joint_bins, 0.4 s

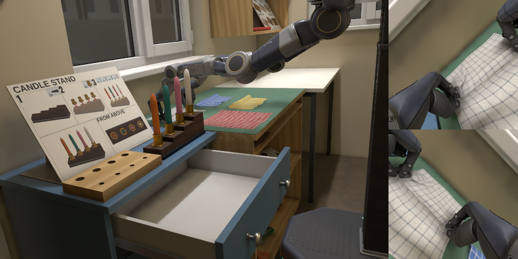R joints 0 63 -43 32 26 -52 19, 733 -79 775, 1 0 -100, 99 10 1, 0, tips 16 33 124, 24 44 124, 6 44 123, -10 40 58, -21 40 53. L joints 0 68 -31 19 32 -46 -4, 759 124 774, 1 -1 -100, -98 21 -1, 0, tips 16 -33 123, 23 -47 124, 6 -45 124, -10 -40 58, -21 -40 53. Torso joints 505. Base. Camera 16 1287 1121, 43 -85 -29, -90 -43 -8

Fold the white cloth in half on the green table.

129 128 128 132 127 125 129 0 128 128 128 128 128 128 128 128 128 127 129 127 128 129 127 130 126 127 135 126 124 131 0 128 128 128 128 128 128 128 128 128 127 127 128 128 127 127 128 128 128 128
